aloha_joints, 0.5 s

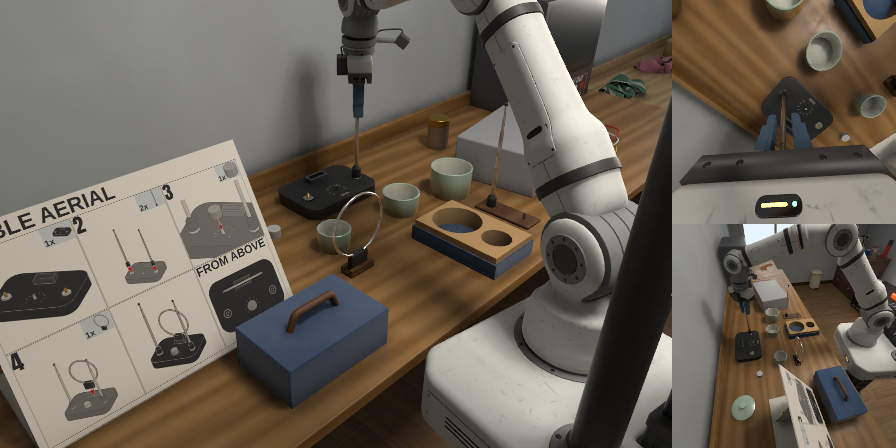R joints 7 38 72 0 70 117, 692 -75 193, 0 0 -100, -84 55 0, 21. Torso joints 536. Camera -292 651 652, 71 -48 -52, -56 -83 0
[0.116, 0.663, 1.259, -0.005, 1.218, 2.034, 0.19, 0.536]

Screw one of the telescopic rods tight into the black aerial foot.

[0.102, 0.669, 1.251, -0.043, 1.228, 1.990, 0.30, 0.536]
